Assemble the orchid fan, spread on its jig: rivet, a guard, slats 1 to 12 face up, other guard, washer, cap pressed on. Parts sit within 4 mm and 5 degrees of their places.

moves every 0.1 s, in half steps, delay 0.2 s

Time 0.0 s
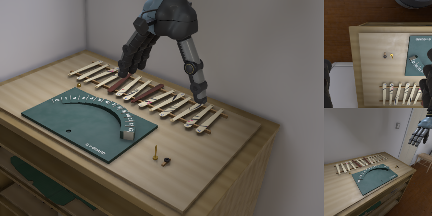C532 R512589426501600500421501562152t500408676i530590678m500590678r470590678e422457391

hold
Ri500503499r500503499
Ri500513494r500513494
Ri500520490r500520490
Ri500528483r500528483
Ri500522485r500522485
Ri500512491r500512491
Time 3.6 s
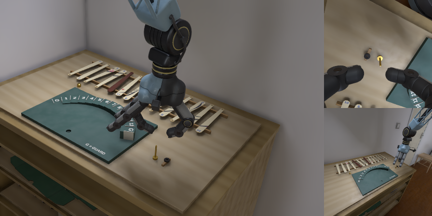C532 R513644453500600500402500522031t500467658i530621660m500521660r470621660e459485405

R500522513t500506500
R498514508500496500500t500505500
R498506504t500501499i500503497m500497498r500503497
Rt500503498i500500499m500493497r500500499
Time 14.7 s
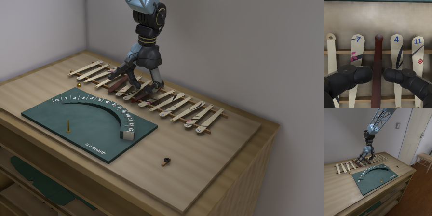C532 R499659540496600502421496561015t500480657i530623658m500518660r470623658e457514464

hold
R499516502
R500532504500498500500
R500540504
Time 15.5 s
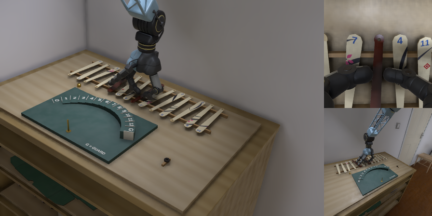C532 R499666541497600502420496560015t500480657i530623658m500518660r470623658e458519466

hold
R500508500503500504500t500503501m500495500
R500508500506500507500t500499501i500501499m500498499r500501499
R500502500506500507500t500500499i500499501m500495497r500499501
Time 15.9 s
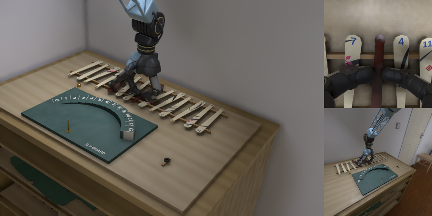C532 R499667541498600502420497560010t500483657i530623658m500516660r470623658e458519467

R498494499504500506500i500497503r500497503
R497480496502498505500t500502500i500496503m500495498r500496503
R494462493501494503500t500503499i500496503r500496503
R481450484502484501500i500496503m500496498r500496503
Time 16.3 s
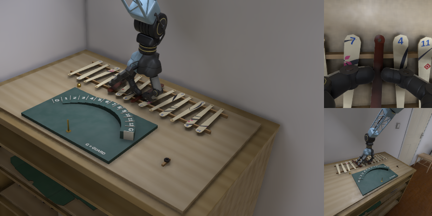C532 R499666541494600504420493560009t500482657i530622660m500514659r470622660e460520464

R464448472500472500500t500504498i500493505m500494497r500492505
R446450455498466499500i500492506m500493497r500492506
R431454445498464499500t500505498i500492505r500492505
R421464438498464499500i500492505m500492496r500492505
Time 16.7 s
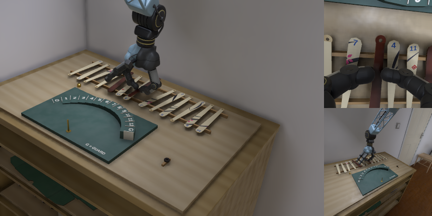C532 R496659539493600505416492554008t500483657i530617663m500514660r470617663e459512459

R421476434498462499500t500506498i500492505m500490495r500492505
R420488436500462500500i500492505r500492505
R420494436500462500500i500493504r500492504
R421498434498462499500
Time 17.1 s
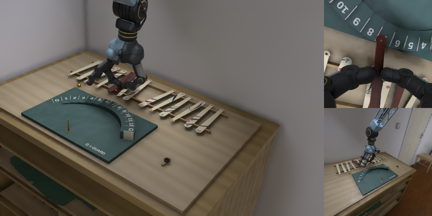C532 R481651526494600502404494528007t500484657i530606671m500515661r470606671e454498451

R420498436498462499500i500497501m500489493r500495502
R420500436498464499500i500497501r500496502
R421500434500464500500
R422500435500464500500i500497501
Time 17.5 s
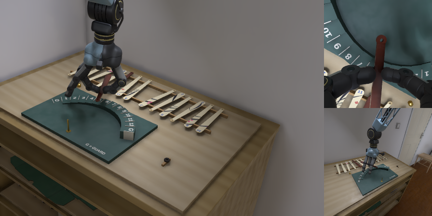C532 R464650513496600501400496502007t500485657i530599675m500515661r470597675e449489446

R423502437500464500500
R431510445498466499500
R443518456498470499500
R464520472500478500500
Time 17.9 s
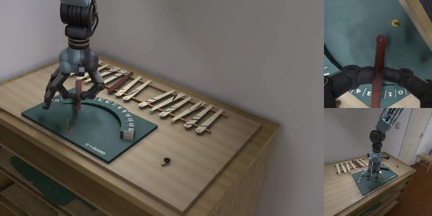C532 R449650500497600500403497476007t500485657i530595676m500515661r470595676e443481443

R483516485500488500500
R494508493
hold
R500500500500500500500
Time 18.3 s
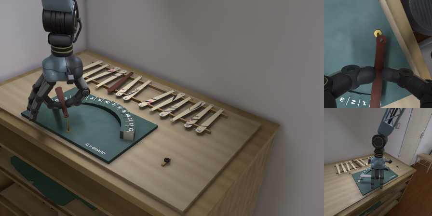C532 R441654493498600499408498461007t500485657i530595676m500515661r470594677e440480445

hold
hold
R503502504500496500500
R505504504498492499500
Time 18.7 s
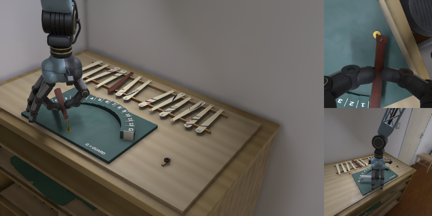C532 R440654493498600499408498460007t500485657i530595676m500515661r470594677e440480446

R505506504
R501506503
R500508500
R500512500
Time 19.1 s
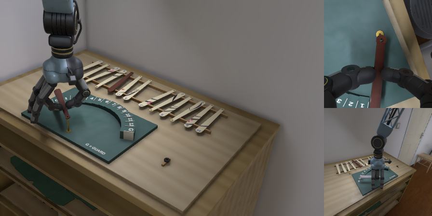C532 R441655494498600498410498457007t500485657i530595676m500515661r470594677e441481446

R500516500
R498516499
R499518497
R500522500
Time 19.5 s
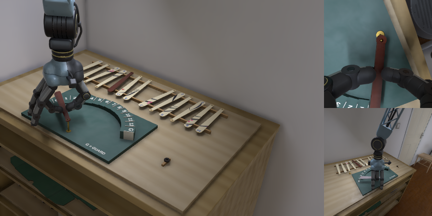C532 R441658494498600498410497457007t500485657i530595676m500515661r470594677e441483448

R500526500
R500528500
R501534498t500503500
R503538499m500490497
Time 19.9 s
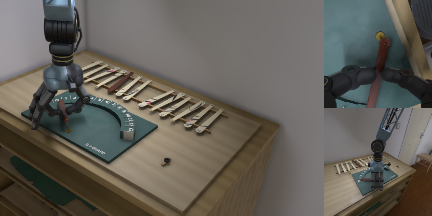C532 R441661494498600498410498457006t500486655i530595676m500516659r470594677e442485451

R504538500t500499503i500504498m500492500r500505498
R503538499i500509496r500509495
R502522501t500501501i500510495m500492498r500511494
hold
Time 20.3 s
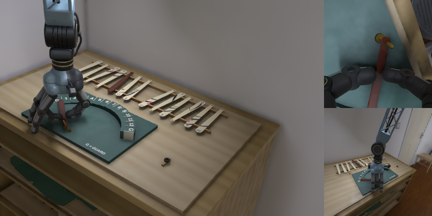C532 R441666493498600498410497458007t500485656i530597675m500515660r470597676e442488454

Ri500505497m500494498r500506497
hold
Rt500503499i500501500m500494497r500499500
R502500501498498504500
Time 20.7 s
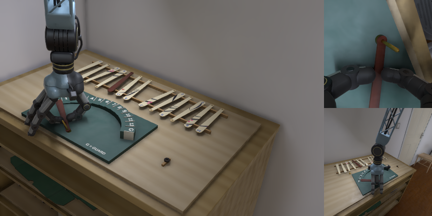C532 R441667493498600498410497457007t500484656i530606670m500515660r470607670e443489456

R502500501496498514500t500504498i500497502m500492496r500496502e548522463
R502498501492498523500t500505498r500496502e569534446
R502496501489498528500i500496502m500490495r500495503
R501496503490496526500i500495502r500494503
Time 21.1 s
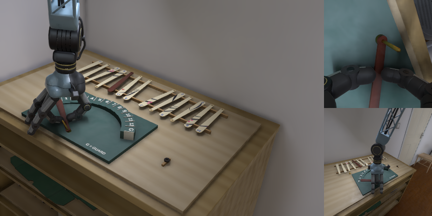C532 R441667493493600496410492457007t500485656i530606671m500515660r470604671e446491453

Ri500495503m500489494r500494503
Ri500494503
R497500501
Rt500503500m500489493r500498501
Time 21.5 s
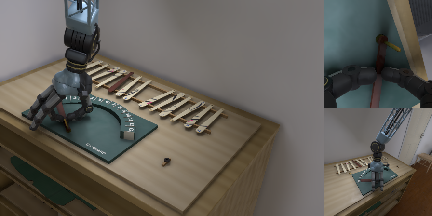C532 R441666493480597490413477456005t500486655i530600674m500515661r470598675e459499444

R500500500499500502500i500497501r500498501
hold
hold
hold
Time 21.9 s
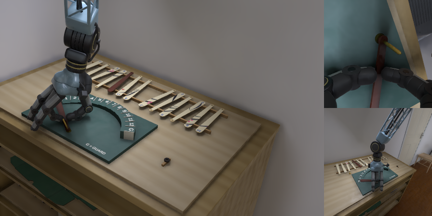C532 R441666493479597490413477456005t500486655i530596676m500515661r470596676e459499443

hold
hold
Rt500502500m500488492
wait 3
Rt500501500m500492495
Rm500498499
Rt500499500m500501500
hold
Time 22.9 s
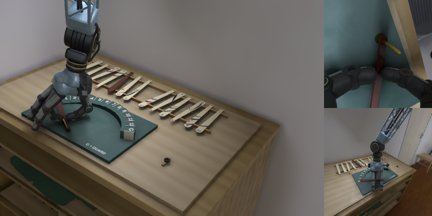C532 R441666493479597490413477456005t500486655i530595676m500515661r470595676e459499443

Rt500498500m500501500
Rm500502500
Rt500495501m500504500
Rt500494501m500504500
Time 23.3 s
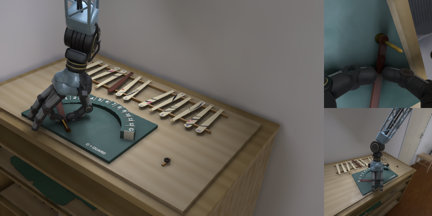C532 R441666493479597490413477456007t500486655i530595676m500516661r470595676e459499443

Rt500493501
hold
hold
Rt500497501
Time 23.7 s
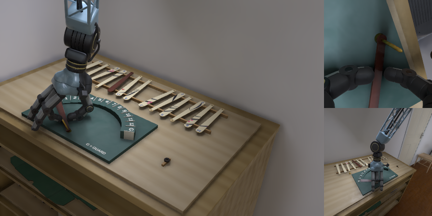C532 R441666493479597490413477456014t500482655i530595676m500519661r470595676e459499443

Rt500497501
hold
Rt500498501
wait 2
R501494498t500499503i500530481m500498498r500529481
R500484500t500500502i500529482m500495497r500528482
R502470505500504500500t500503501i500517489m500492496r500517489
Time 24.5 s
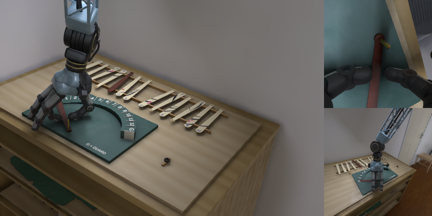C532 R441666494479597490413477456018t500479655i530595676m500520662r470595676e459499443

R501460516501510498500t500505498i500498501m500490495r500495504
R506454538502518496500t500501501i500504496m500502501r500505496
R509456562502526496500
R512464587500532496500
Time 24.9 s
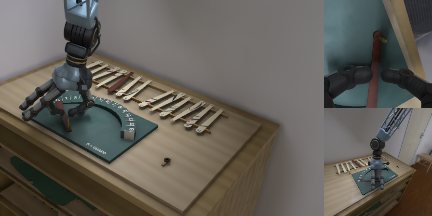C532 R441661495480597491412478459009t500481657i530618663m500513657r470618662e457495441

R513476603501532494500
R514488615501532494500
R514496615501532494500t500499500
R517500614501534494500
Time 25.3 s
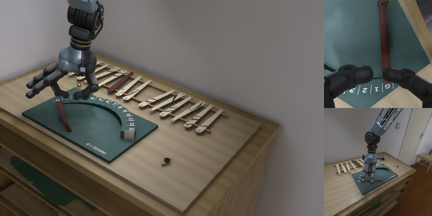C532 R443653511481598496405481477013t500480658i530624657m500517660r470624657e452492446

R517502614502532492500
R515502613502532492500
R514502615502532492500
R516500616502532492500
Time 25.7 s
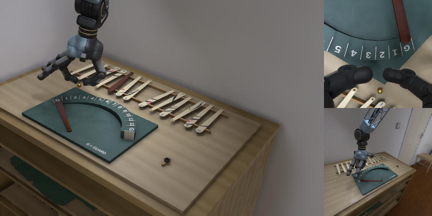C532 R446653534485599499401485499014t500480658i530624657m500517660r470625657e448497459

R516500616499532493500
R517502614499534493500
R515506613499532493500
R515512613500532491500
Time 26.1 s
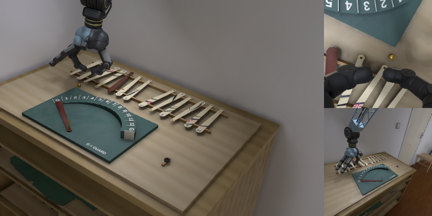C532 R449653557489599502403489522014t500480658i530624657m500517660r470625657e442505473

R514518611500532491500
R513522599499530493500
R512524578498526495500
R509520551498518495500
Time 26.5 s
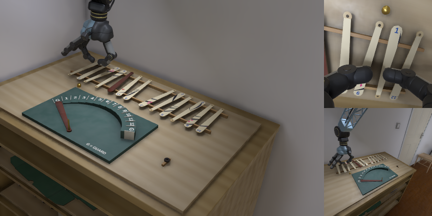C532 R452654580494600502410493544014t500480658i530624657m500517660r470625657e435517488

R505516527500510496500
hold
hold
hold
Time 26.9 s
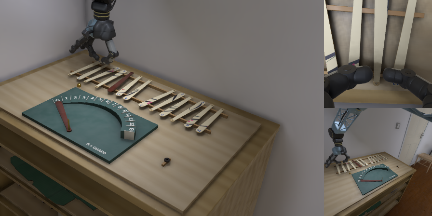C532 R454658592497600501417497556015t500480658i530624657m500517660r470625657e430528497

hold
hold
hold
R499500497
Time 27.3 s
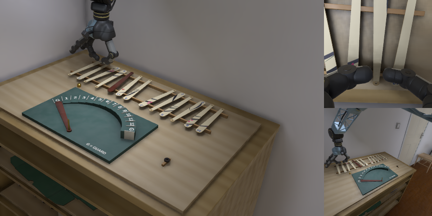C532 R454659592497600502417497556015t500480658i530624657m500517660r470625657e430528497

R496500498
R496500498
hold
hold
hold
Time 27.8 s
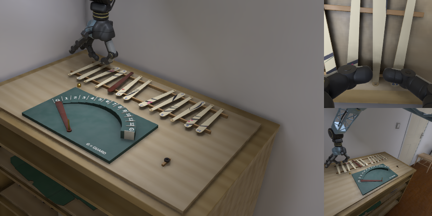C532 R454659592497600502417497556015t500480658i530624657m500517660r470625657e430528497

hold
R499500497
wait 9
R500498500
hold
hold
hold
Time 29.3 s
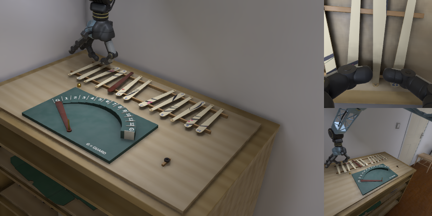C532 R453659592497600502417497556015t500480658i530624657m500517660r470625657e430527497

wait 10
R501516503
R503532504
R503540504
R503530504
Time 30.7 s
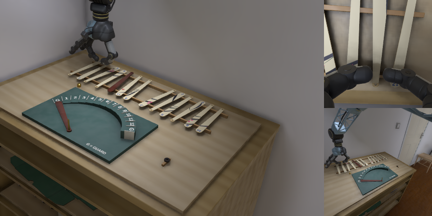C532 R454660592497600502417497556014t500480658i530624657m500517660r470625657e430528497

R500520500
R500512500t500502500m500499500
R500506500t500505500m500496500
R500502500
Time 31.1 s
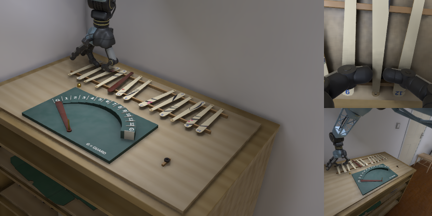C532 R454666592497600502417497556014t500480658i530624657m500517660r470625657e430533499

R500502500503500504500t500504500m500496500
R500502500506500507500t500504500m500495500
R501496498506500507500t500500499i500499501m500497499r500499501
R501490498504502506500t500501498i500495504m500496497r500494505
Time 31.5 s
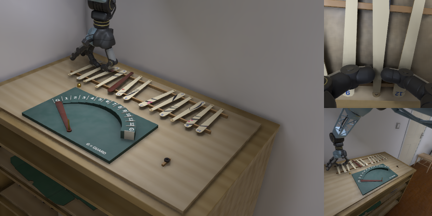C532 R454666593496600503417495556007t500484658i530624657m500514660r470625657e431534499

R499476497503506504500i500494505r500493506
R501462489501512503500t500503499i500493505m500495498r500492506
R498452471500532500500i500494505r500492506
R496452447498552499500
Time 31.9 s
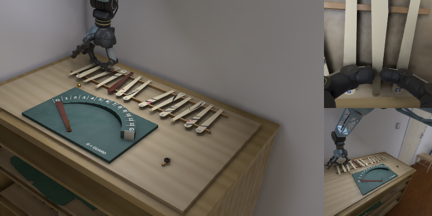C532 R454663592493600505419491558006t500483657i530620661m500513659r470619661e433532496

R492452419498566499500i500496503r500495503
R491456396498570499500i500495504r500497502
R492466386498572499500
R490476385498572499500
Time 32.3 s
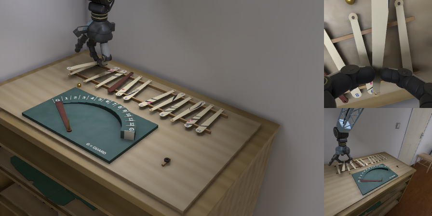C532 R453654580496600507445492583006t500484658i530614665m500513660r470612667e430516491

R490488385497572501500
R491494383497572501500
R491498383497572501500
R491498383498570499500
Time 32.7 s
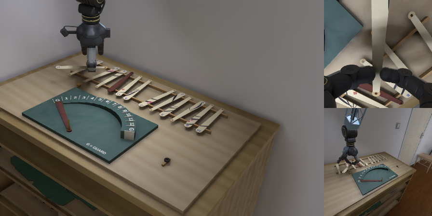C532 R451650557500600509493491599006t500484658i530611668m500513660r470611667e422496482

R490498385497570501500
R491498383497572501500
R490500385497572501500
R490500385498572499500
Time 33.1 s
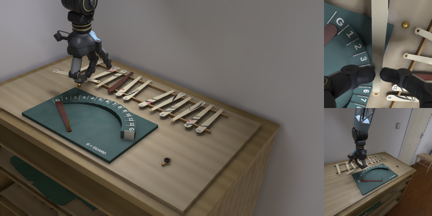C532 R450650533503600508542492590006t500484658i530611668m500513660r470611667e415485476

R492500386498572499500
R492504390497570501500
R491512403497564501500
R493518421497558501500
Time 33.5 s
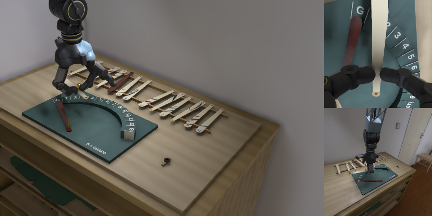C532 R448650510506600505581492558006t500484658i530611668m500513660r470611667e409478471

R496520447497540501500
R499518473497522501500
R500510491498508499500
hold
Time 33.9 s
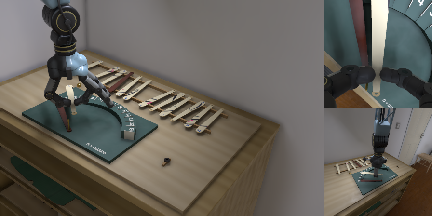C532 R447654496506600502596493527006t500484658i530611668m500513660r470611667e409477470

hold
R500500500
hold
R492502498
R479504497498500499500
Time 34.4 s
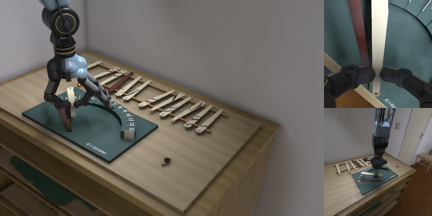C532 R447654495507600502597493525006t500484658i530611668m500513660r470611667e408478471

R476506495
R486506498
R497506496
R501508494499500502500
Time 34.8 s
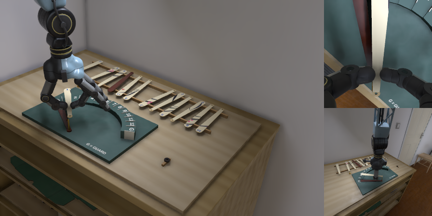C532 R444655495507600501597493525006t500484658i530611668m500513660r470611667e406478473

R499508493
R502508492
R503508495
R501510498
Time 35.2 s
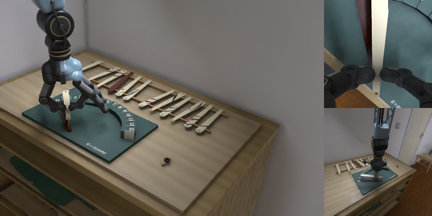C532 R443657494507600500597493525006t500484658i530611668m500513660r470611667e408479473

R499518502
R499526502
R499532502
R500532500
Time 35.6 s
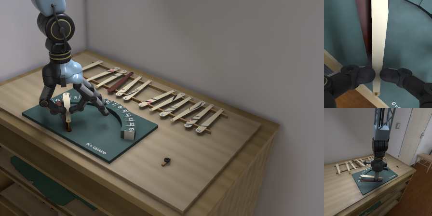C532 R443659493507600500597493525006t500484658i530611668m500513660r470611667e409480474

R500528500
R503518499
R500508500
hold
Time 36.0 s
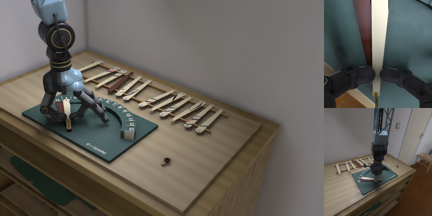C532 R443665493507600500597493525006t500484658i530611668m500513660r470611667e413485477

hold
hold
hold
hold
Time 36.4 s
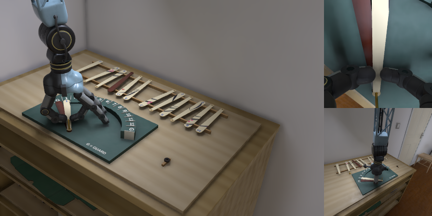C532 R443666493507600501597493525006t500484657i530611668m500513660r470611667e414486477

hold
hold
hold
hold
Rm500494497
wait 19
Rt500502500m500493496
hold
hold
hold
hold
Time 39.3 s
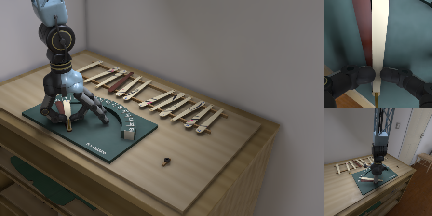C532 R444666493507600501597493525006t500484657i530611668m500513660r470611667e414486477

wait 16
R500504500m500495497
Rt500501500m500498499
Rt500499500m500501500
hold
Rt500498500m500501500
Rm500502500
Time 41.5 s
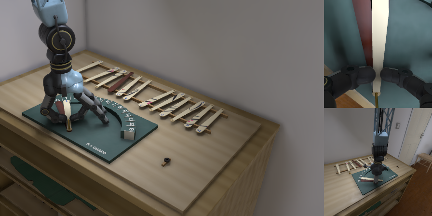C532 R443666493507600501597494525006t500484657i530611668m500514660r470611667e414486477

Rt500495501m500504500
Rt500494502m500504500
Rt500493502
Rt500494502m500501500
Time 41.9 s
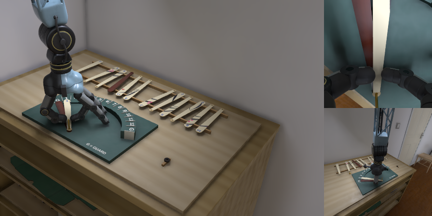C532 R444666493507600500597493525009t500483656i530611668m500516660r470611667e415486477

Rt500495502
R500494500
R500484500500498500500t500497503
R505468503500490500500t500500502i500502499r500502499
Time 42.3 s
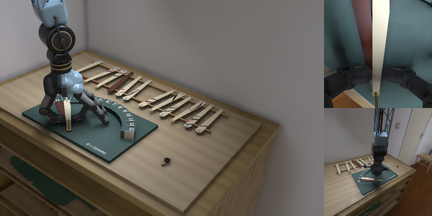C532 R444666493507600500597493525016t500479656i530611668m500518660r470611667e414486477

R514456507500476500500t500503500i500508494r500507495
R536452517500454500500i500510492r500510493
R560454528499432502500r500510492
R588464539499420502500i500507494
